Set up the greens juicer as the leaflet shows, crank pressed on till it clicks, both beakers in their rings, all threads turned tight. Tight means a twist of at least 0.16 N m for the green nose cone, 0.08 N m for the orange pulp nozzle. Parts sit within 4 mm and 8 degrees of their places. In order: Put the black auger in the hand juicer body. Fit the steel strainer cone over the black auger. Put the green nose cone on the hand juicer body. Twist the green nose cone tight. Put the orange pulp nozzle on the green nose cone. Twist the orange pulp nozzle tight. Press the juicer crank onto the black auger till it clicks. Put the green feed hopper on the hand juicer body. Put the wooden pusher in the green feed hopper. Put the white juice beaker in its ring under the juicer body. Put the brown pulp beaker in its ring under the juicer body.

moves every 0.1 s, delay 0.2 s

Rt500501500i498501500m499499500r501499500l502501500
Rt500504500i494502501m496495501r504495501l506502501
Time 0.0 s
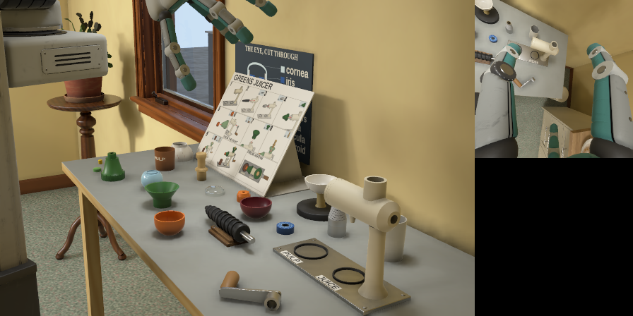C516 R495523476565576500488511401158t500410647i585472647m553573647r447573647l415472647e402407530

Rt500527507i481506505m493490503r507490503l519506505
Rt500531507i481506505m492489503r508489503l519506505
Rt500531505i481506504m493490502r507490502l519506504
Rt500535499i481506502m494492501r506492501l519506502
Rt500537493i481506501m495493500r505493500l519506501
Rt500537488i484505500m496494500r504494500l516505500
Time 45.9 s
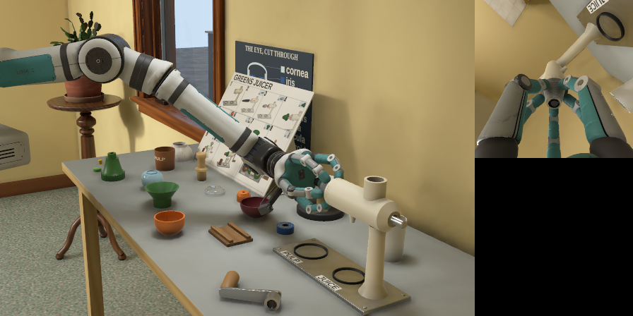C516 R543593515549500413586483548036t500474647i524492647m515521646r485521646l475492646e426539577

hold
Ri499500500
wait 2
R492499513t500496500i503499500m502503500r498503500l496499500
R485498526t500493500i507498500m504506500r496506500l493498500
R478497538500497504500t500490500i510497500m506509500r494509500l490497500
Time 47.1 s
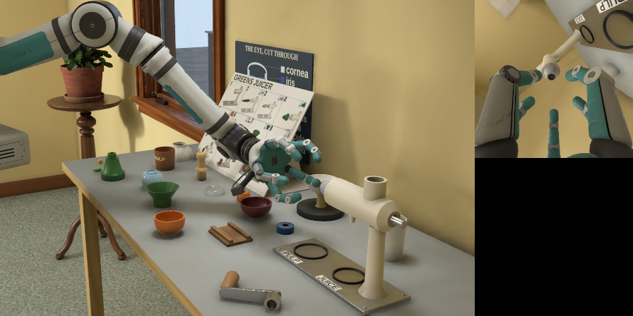C516 R531593538557507418582495557076t500454647i543486647m527537647r473537646l457486646e421522586

R467494544501488516500
R466494543500489516500
R465494543501489515500
R464494542501488515500
R463493541501488515500
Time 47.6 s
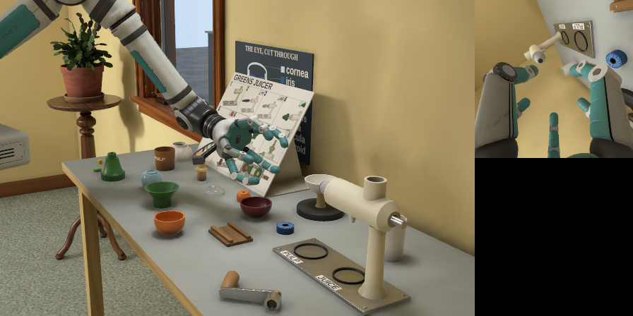C516 R513591562569526432566516573091t500446647i551483647m531543646r469543646l449483646e406499594

R462493540501488516500
R462494539501488516500
R462494538501488515500
R462495538502488515500
R462495537502488516500
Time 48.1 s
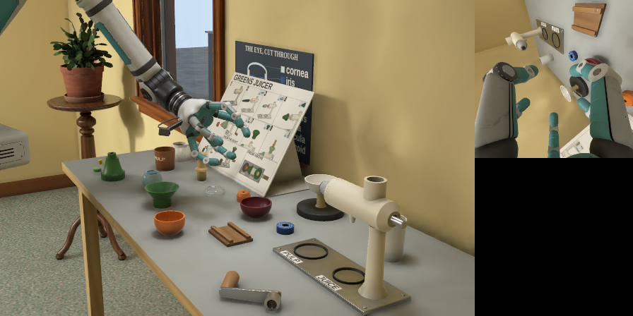C516 R493588584572546448542530586091t500446647i551483647m531543646r469543646l449483646e387483597

R461496535502487516500
R461497534502487515500
R462498533502487515500
R462499533502487515500
R463500532501487515500
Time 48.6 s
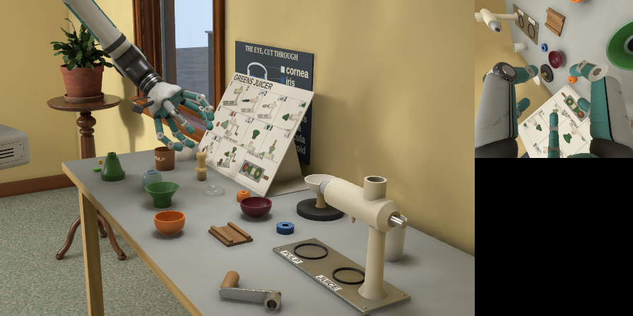C516 R471587603566566465512536592091t500446647i551483647m531543646r469543646l449483646e367473596

R463501531501487515500
R464503530502487515500
R465505530502487515500
R465507529502487515500
R465507528502487515500
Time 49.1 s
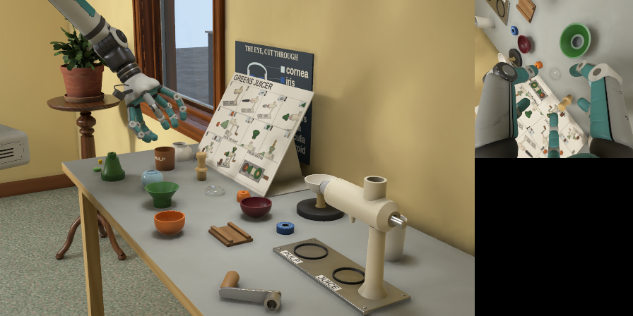C516 R450589620553583481480534592091t500446647i551483647m531543646r469543646l449483646e353470592

R467509527502486515500
R469510526502486515500
R472511523502488514500
R476510520502489512500
R483508515502492509500
